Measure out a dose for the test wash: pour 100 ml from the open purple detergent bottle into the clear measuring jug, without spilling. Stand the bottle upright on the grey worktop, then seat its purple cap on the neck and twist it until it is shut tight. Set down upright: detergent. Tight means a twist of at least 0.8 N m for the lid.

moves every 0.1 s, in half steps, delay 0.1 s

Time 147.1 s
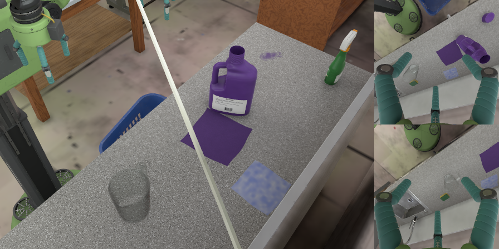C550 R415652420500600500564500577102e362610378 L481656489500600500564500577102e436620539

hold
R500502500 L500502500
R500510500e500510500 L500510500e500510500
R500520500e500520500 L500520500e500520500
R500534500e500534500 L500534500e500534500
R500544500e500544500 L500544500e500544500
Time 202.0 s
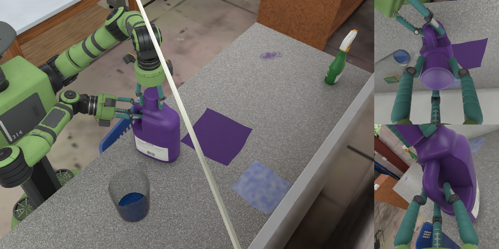C550 R464727451596526508508502400034e386703381 L475704442501600499535500594056e449678500

L503510501503630501500e502504499
L503510503503630501500e502504499
L503510503503630501500e500502500
L503510503503630501500
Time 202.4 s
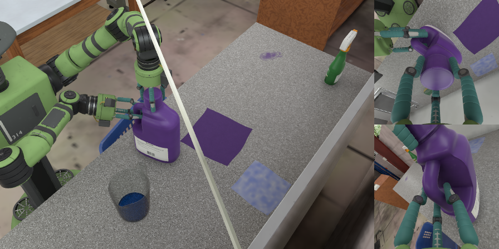C550 R463728451596526508508502400034e386703381 L474705442500600499588500548056e449678500

L503508501502630499500
L503508501502632499500e502502499
L503508501502632499500
L503508501502630499500e500498500
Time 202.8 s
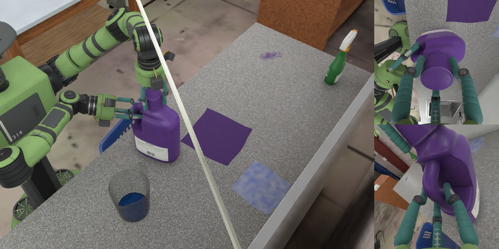C550 R463728451596526508508502400034e386703381 L475705442500600499598500479056e449678500

L503508501502626499500e500498500
L503508501502610499500
L503508501502588499500
L503508501502556499500
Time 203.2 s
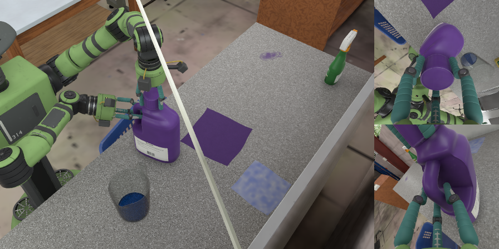C550 R463728451596526508508502400034e386703381 L475705442499600499565500424056e449678500

hold
hold
hold
hold
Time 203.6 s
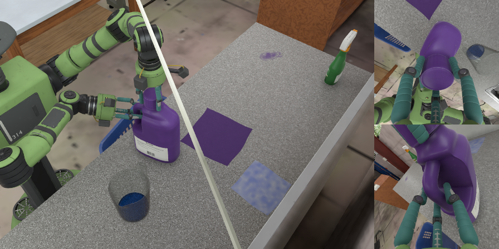C550 R463728451596526508508502400034e386703381 L475705442499600499551500414056e449678500

hold
L503508501501526497500
L503508501501550497500e497498503
L503508501501570497500e499498503
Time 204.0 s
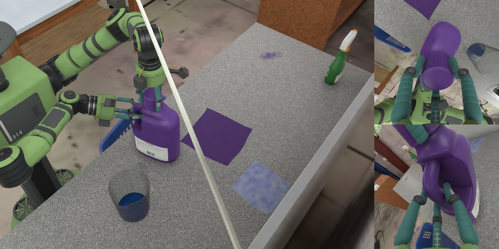C550 R463728451596526508508502400034e386703381 L475705442499600499545500411056e449679500

L502508499501574497500
L503508501501558497500
hold
hold
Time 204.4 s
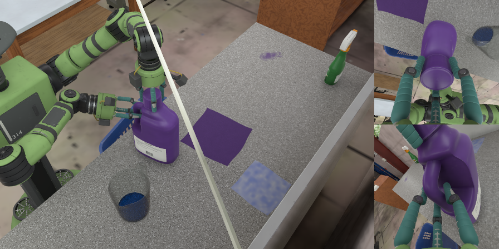C550 R464727452596526507507501400034e386703382 L474705442499600499515499401055e449678500

hold
hold
hold
L503502501501504497500
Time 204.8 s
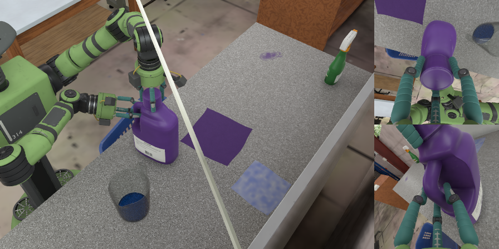C550 R464727452596526507507501400034e386703382 L474705442499600499512499401055e449678500

L500498500500502500500
L500496500500500500500
R500500494498498501522 L500496500500502500528
hold
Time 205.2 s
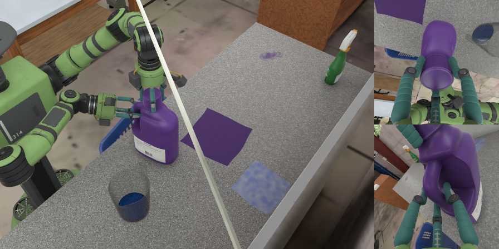C550 R464727452596526508508501400034e386703382 L474705442498600499513499401055e449678500

hold
R499500498
L500494500
L500466500
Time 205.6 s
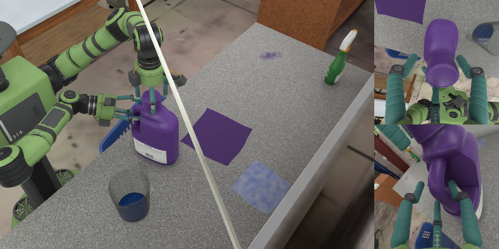C550 R463727452596526508509500400056e386703381 L474704442499600499512499401084e449678500

L500448500e475470478
L498454501e475470482
Le484482492
hold
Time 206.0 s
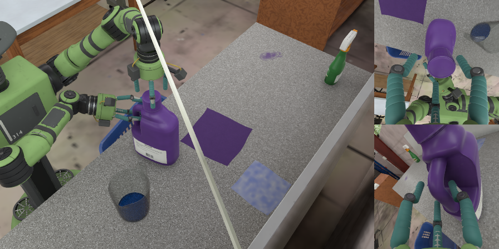C550 R463727451596526508508500400056e386703381 L474698442499600499512499401084e446675497

hold
hold
hold
R496498500 L497482503488500492500
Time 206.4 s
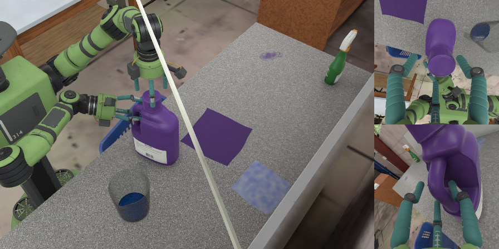C550 R463727451596526508509500400056e386703381 L474697442498600499512499401084e446674497

R489498500 L495464509477500486500
R475494502 L491448515468500481500
R460490504 L490442517465500480500
R442484503 L489440515463500479500
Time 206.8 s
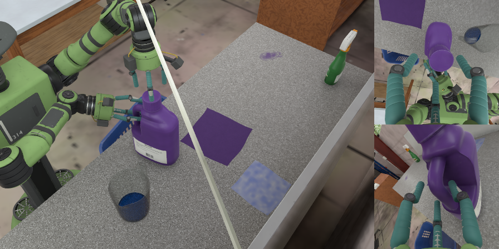C550 R461727451596526508509500400056e385702381 L473692444506599487511487402084e445673503

R429480497e482474488 L491444515465500480500
R422478494 L493460509475500487500
R420478495 L496478506486500493500
R430480495 L499492503
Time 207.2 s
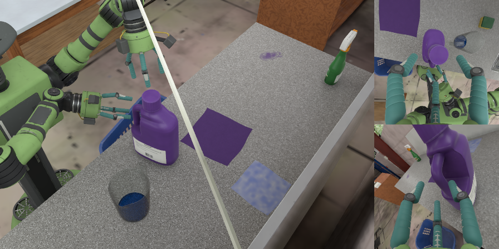C550 R450724451596526509509500400056e383699379 L472684446516594471509469405084e442673513

R448486494 L500498500
R470492495
hold
hold
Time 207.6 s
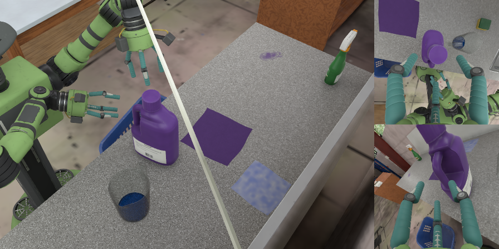C550 R442722450596526509509500400056e380696377 L472683446516594469509468406084e442673514

hold
hold
hold
hold
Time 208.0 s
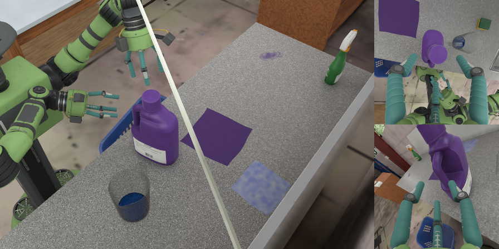C550 R442722450596526508509500400056e380696377 L472683446516594469509468406084e442673514

hold
hold
hold
hold
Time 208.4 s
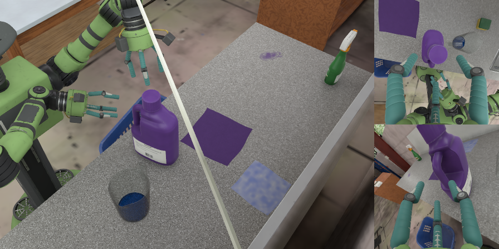C550 R442722450596526508509500400056e380696377 L472683446516594469509468406084e442673514

hold
hold
hold
hold
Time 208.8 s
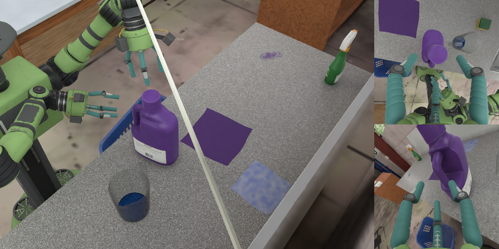C550 R442722450596526508509500400056e380696377 L472683446516594469509468406084e442673514

hold
hold
hold
hold
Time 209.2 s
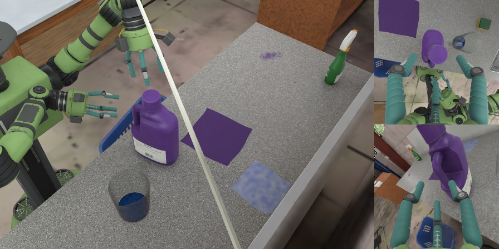C550 R442722450596526508509500400056e380696377 L472683446516594469509468406084e442673514

done
